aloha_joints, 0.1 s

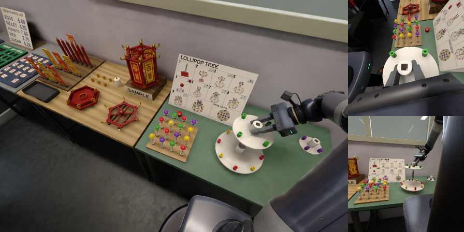R joints 14 35 89 38 84 -133, 449 47 241, -19 68 -71, 96 27 0, 33. Torso joints 539. Base. Camera 9 185 757, 55 26 -80, 42 -91 0
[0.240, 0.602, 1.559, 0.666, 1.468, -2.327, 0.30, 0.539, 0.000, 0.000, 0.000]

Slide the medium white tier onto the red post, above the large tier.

[0.240, 0.607, 1.559, 0.667, 1.464, -2.330, 0.20, 0.539, 0.000, 0.000, 0.001]
